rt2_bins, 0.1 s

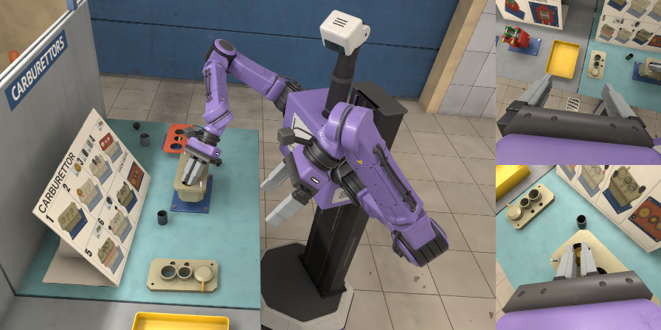R 513 5 109, 53 37 -76, 57 -82 0, 14. L 447 396 372, 58 -8 -81, -30 -94 -12, 94. Base. Camera 737 890 929, -33 -70 -64, -93 36 8

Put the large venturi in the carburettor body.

0 129 126 136 128 128 126 218 128 128 128 128 128 128 0 128 128 128
